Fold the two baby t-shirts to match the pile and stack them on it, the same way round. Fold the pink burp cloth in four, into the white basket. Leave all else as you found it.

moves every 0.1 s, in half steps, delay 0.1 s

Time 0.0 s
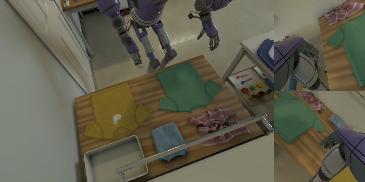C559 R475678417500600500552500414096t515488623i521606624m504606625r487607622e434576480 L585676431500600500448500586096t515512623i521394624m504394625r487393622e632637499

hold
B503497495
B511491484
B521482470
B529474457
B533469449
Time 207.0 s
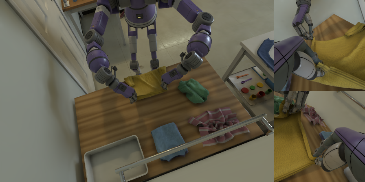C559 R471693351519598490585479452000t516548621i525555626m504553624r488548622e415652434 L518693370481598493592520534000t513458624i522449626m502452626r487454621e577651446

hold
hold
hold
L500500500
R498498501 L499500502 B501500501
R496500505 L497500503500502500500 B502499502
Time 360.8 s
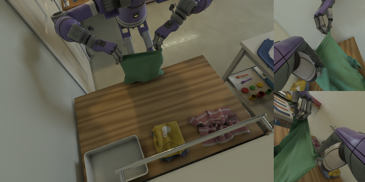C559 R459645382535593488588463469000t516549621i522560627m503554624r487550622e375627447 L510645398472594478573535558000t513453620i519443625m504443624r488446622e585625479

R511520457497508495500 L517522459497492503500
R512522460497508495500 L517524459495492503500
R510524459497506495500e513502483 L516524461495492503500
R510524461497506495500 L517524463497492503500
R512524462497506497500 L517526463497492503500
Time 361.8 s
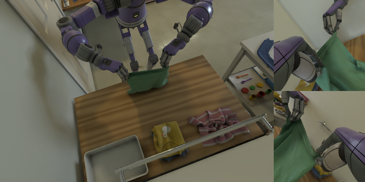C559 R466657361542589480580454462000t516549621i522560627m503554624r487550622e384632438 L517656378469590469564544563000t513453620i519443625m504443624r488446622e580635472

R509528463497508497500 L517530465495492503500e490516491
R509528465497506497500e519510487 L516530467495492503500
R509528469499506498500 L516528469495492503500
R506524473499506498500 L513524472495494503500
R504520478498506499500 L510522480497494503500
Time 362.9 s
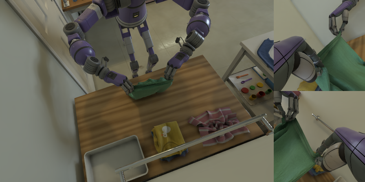C559 R470666350543587475576450457000t516549621i522560627m503554624r487550622e391636433 L521666367467587463557550565000t513453620i519443625m504443624r488446622e575642469

hold
R495496503 L503496503
R494490506 L502490509
R492482512502498501500 L500482515501500498500
R492476519501498502500 L496476520501502496500
R491470524501496502500 L493472523501502496500
R488468526501496502500 L492468527503502497500
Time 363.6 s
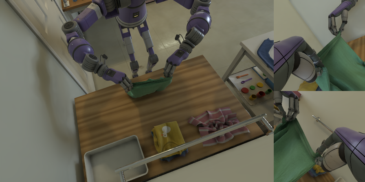C559 R469662353543587476576451458000t516549621i522560627m503554624r487550622e389634434 L520662370467587463559549564000t513453620i519443625m504443624r488446622e577640470

R487466528503496503500 L491466529503504497500
R487466529503496505500 L491468529503504497500
R489466530503496505500 L491468529503502497500
R487468529501496502500 L491468531503504497500
R487470529501496502500e481482513 L491470531503504497500e511470512
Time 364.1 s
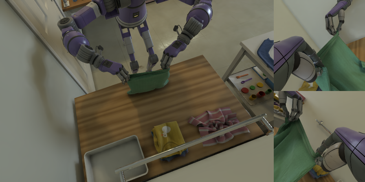C559 R466653361541589479580454460000t516549621i522560627m503554624r487550622e383629439 L516653378468589467562546563000t513453620i519443625m504443624r488446622e580633473

R487468529503496505500 L489468530503504497500
R488466532503494505500 L488468532504504495500
R486466531503494503500 L488468532504504495500
R484464531503496503500 L488466532503504497500
R486464531503496505500 L488464532503504497500
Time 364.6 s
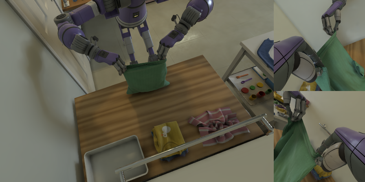C559 R462644369540590483582457464000t516549621i522560627m503554624r487550622e379626443 L512644386469590471567543561000t513453620i519443625m504443624r488447622e582626475

R486464531501494504500 L488466532503504497500
R486466531501494504500 L486468531503504497500
R484472531503494505500 L486472531502504494500
R483478535503494505500 L485478535502506494500
R482486538503494505500 L484488539504506495500e503478509
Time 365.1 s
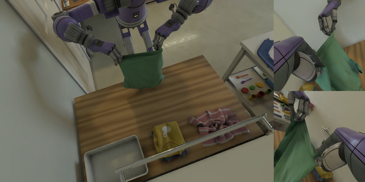C559 R458636377537592485586460467000t516549621i522560627m503554624r487550622e377624446 L509636393470592474570540559000t513453620i519443625m504443624r488447622e583621477

R482494540503494505500e483494522 L483496541506506495500
R483498541504494507500 L483500541504506495500
R485502535502496507500 L486504538504504495500
R493516517 L494516519
R499526496 L501526496
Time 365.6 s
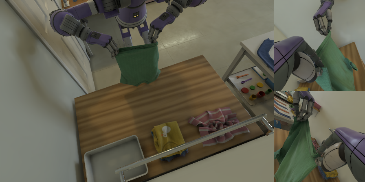C559 R454635387533594488589465471000t516549621i522559627m503554624r487550622e372624451 L504635404472594478575535556000t513453620i519443625m504443624r488447622e584617479

R506538479502500499500 L508538480500500500500
R509544471501502498500 L511544472498500501500
R509544469499504498500 L511544470
R509540469499504498500 L513542471498498501500
R509536469499504498500 L513538471497496503500
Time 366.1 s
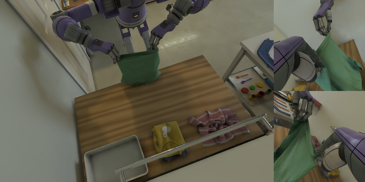C559 R455644383534593488588464470000t516549621i522559627m503554624r487550622e373626450 L505643399472593478575536556000t513453620i519443625m504443624r488447622e584623478

R510534467499506498500 L514536469497494503500
R510532467499506496500 L512532468497494503500
R510530466497508495500 L512532466497492503500e494514492
R510530466497508495500 L512532466497492503500
R510532466497508495500 L514532467495492503500
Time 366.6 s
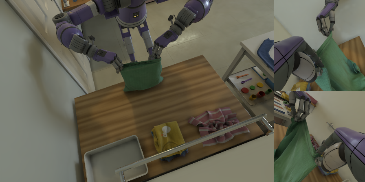C559 R458652375537592486585460467000t516549621i522559627m503554624r487550622e376629446 L508652391469592475571540558000t513453620i519443625m504443624r488447622e583629475

R510532466497506495500 L514534467495492503500
R511534464497506497500 L514534467497492503500
R510532466497508497500e515506484 L514532469498492501500
R510532466497508495500e515506486 L514534467498492501500
R508530467 L514534469495494503500
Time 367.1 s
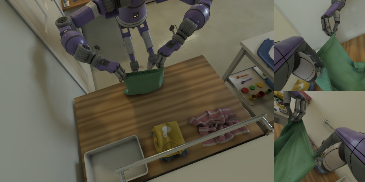C559 R461661365540590481581456462000t516549621i522559627m503554624r487550622e381632441 L511661381468590470566544561000t513453620i519443625m504443624r488447622e580636472

R510534467499506498500 L512534468495494503500
R510532467499506498500 L512532466497494503500
R510534467497506497500 L514534467498494501500
R510534467497506497500 L514534469498496501500
R510534467499506498500 L514534469498496501500
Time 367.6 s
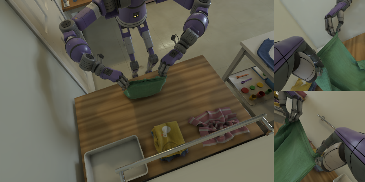C559 R464668357542588478578453460000t516549621i522560627m503554624r487550622e385635437 L514668373467588467562547562000t513453620i519443625m504443624r488447622e576642470

R507530469499506498500 L513532471498494501500
R506526473499506498500 L512526474496494501500
R506520479499504498500 L508520481
R504514487 L508514488
R502508492 L506510494500498500500
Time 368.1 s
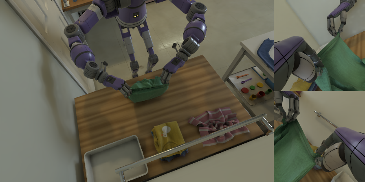C559 R466675350544587476575450457000t516549621i522560627m503554624r487550622e391640433 L516675366466587464560550563000t513453620i519443625m504443624r488447622e571649467

hold
hold
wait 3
R498502501 L504500501 B501500500
R499502504 L503500503 B502499500
R501502504 L505502506e511490505 B503499499
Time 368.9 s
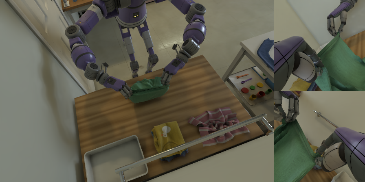C559 R467676349544587475575450457000t516549621i522559627m503554624r487550622e391641433 L517676365466587463559550563000t513453620i519443625m504443624r488447622e571649467

R500502508 L505502510e514494508 B505499499
R500502513 L506500514e517496512 B506499499
R502502513 L506502516 B507498499
R502500515500500500500 L505502518 B508498498
R501500519 L506502523500498500500 B510498498
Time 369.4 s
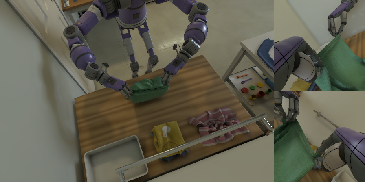C559 R466676349544586475575450457000t516549621i522559627m503554624r487550622e388640432 L516676365466587464560550563000t513453620i519443625m504443624r488447622e575648465

R504502522e487490509 L507502525 B511498498
R506502523e487486509 L507502525 B512497498
R503500526500498500500 L508502530501498498500 B513497497
R502502528 L507502531 B513497497
R504502528 L507502531500498500500 B514497497
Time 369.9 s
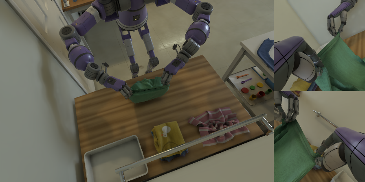C559 R466676349544586475575450457000t516549621i522560627m503554624r487550622e385638429 L517676365466587463559550563000t513453620i519443625m504443624r488447622e580647464

R505500531 L509502534 B515496497
R505502531500498500500 L508502536500498500500 B516496497
R505502533 L508502536501498498500 B516496497
R504500535 L507500538501498498500 B516496496
R506500535 L507500538500498500500e525476526 B516496496
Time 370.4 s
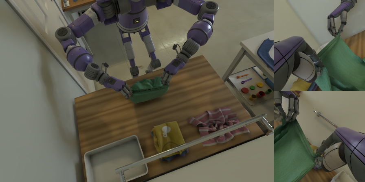C559 R466676349544586475575449457000t516549621i522560627m503554624r487550622e379637425 L517676365466587463560550563000t513453620i519443625m504443624r488447622e587644460

R506502535501498502500 L507502540500498500500e525478528 B517496496
R505500533 L509502538 B517496497
R507500533500498500500 L509502538500498500500 B517496497
R506502535 L507502538 B517496497
R504500535 L507500540500498500500 B516497496
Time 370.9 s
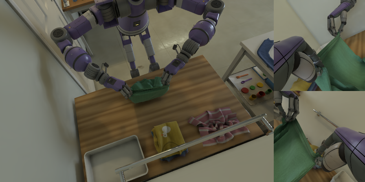C559 R467676349543586475575450457000t516549621i522560627m503554624r487550622e375635421 L517676365466586463559550563000t513453620i519443625m504443624r488447622e593640456

R505500533500498500500 L507502538 B516497496
R505500531 L508502536500498500500 B515497497
R506502529 L507502533 B514496498
R504500528 L505502531502498499500 B513496497
R504500528502498501500 L506500529 B513497497
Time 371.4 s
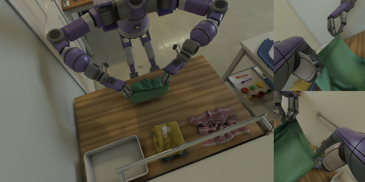C559 R467676349543586474575450457000t516549621i522560627m503554624r487550622e372634418 L517676366466586463559550563000t513453620i519443625m504443624r488447622e596640454

R505500526 L506500527500498500500 B512498497
R506500523e493492508 L507502525 B511498498
R504500520e496490505 L506502523500498500500 B510498498
R501500519e496494507 L504500522 B509498498
R502502515e496496505 L505502518 B507498499
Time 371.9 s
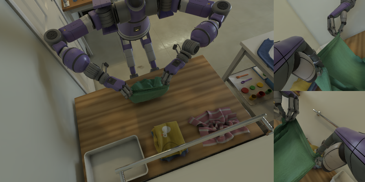C559 R467676349543587475575450457000t516549621i522560627m503554624r487550622e370632415 L517676365466586463559550563000t513453620i519443625m504443624r488447622e599640452

R502500513500498500500e496498505 L506502516 B506498499
R503500511 L505500512 B505499499
R502500509 L504500507
L503502505 B502499500
hold
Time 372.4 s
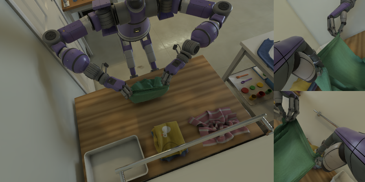C559 R467676349543587475575450457000t516549621i522560627m503554624r487550622e369631414 L517676365466587464560550563000t513453620i519443625m504443624r488447622e600641451

L501500502
L502500501500498500500
hold
hold
hold
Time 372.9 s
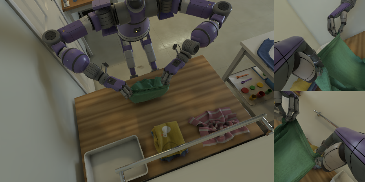C559 R466676349543587475575450457000t516549621i522560627m503554624r487550622e369631414 L517676365466586463559550563000t513453620i519443625m504443624r488447622e600641451

R500500500 L500500500500500500500
R500500500
R501504496500498500500 L502506494501502498500
R503510490501496502500 L505512489
R507518483503496503500 L507516483503504497500
R509522478503494505500 L509522478504506495500
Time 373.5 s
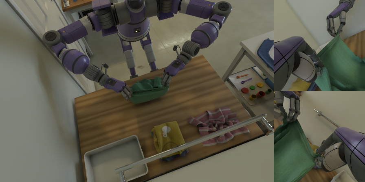C559 R467678347543587477577452458000t516549621i522559627m503554624r487550622e371632411 L517678363466587465561549562000t513453620i519443625m504443624r488447622e599640449

R511528472502492507500 L509528471506508494500
R512530468504490507500 L509530469506508494500
R512530468504490507500 L509532469506510494500
R512530468504492507500 L510532467506510494500r500504498
R512532468504492507500 L510532467505508491500
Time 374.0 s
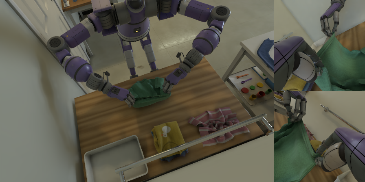C559 R470685339538591483583458464000t516549621i522559627m503554624r487550622e378636403 L519685356468591473569542559000t513453620i519443625m504443624r488447622e594643441

R512532468503490509500 L509530469505508491500
R511530470503490509500 L509530469507508492500
R512530468505492512500 L508532467507510492500
R512530468505492512500e541504467 L508530467505510489500
R512528468503492511500e543504467 L509530469505508489500
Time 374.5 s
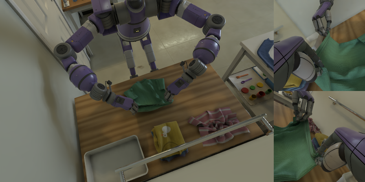C559 R473693332532594489589466469000t516549621i522559627m503554624r487550622e385640396 L521693348472594480576534555000t513453620i519443625m504443624r487448621e589648435

R512528468503490511500e545506470 L510528467507508490500
R511530470504490514500 L510530467507508490500
R510530467504492514500 L508530467506508487500
R510530467502492515500 L507532469507508485500
R512532468502492515500 L507530469507508485500
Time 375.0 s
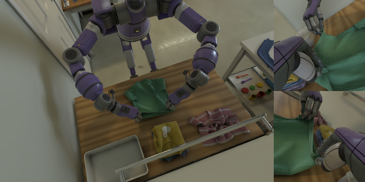C559 R475701324522597495594478476000t516549621i522559627m503554624r487550622e398642388 L524701340481597488584522550000t513453620i519443625m504443624r487448621e580651425

R511532472504492516500 L509530471507508485500
R509530476504492516500 L506528475507508485500
R508526480502492513500 L504526478507506485500
R507518485501494511500 L503518484506504487500
R505512491 L503512489505502491500
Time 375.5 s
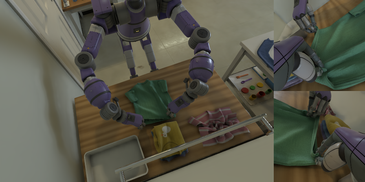C559 R478709317509600499598491483000t516549621i522559627m503554624r487550622e416645381 L526709333493600497589508545000t513453620i519443625m504443624r487448621e564651414

R502506494499498504500 L502506494
R499502498499500502500
R500500500
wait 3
L502500499
hold
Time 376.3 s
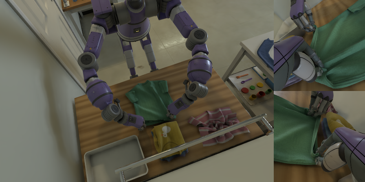C559 R478710317507600499598493483000t516549621i522559627m503554624r487550622e418646381 L526710333495600498589505545000t513453620i519443625m504443624r487448621e562651413

L502500501
hold
hold
hold
R500496500 L500496500
R502492501501498498500 L500492500
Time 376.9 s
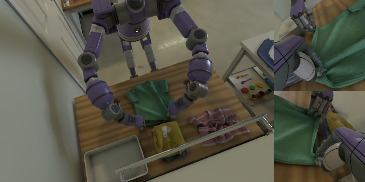C559 R478710317507600499598493483000t516549621i522559627m503554624r487550622e418645381 L527710333495600498589505545000t513453620i519443625m504443624r487448621e563651413

R504486501499498496500 L500488500e504486499
R505482504498498493500 L498486499
R507478504498498491500 L496484499
R510480503498498491500 L494482498
R515482505499498489500 L493482496501500498500
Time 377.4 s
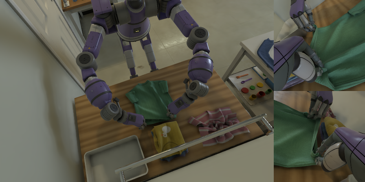C559 R480705317513599498598487485000t516549621i522559627m503554624r487550622e415645381 L526706333495600498589505545000t513453620i519443625m504443624r487449621e563648413

R519484506499496489500 L491486495
R523486507499496489500 L489488497501498498500
R525490508499496489500 L489490497501496498500
R525494508498496487500 L487494494501494498500
R523498507498496487500e499508504 L485498493501496498500
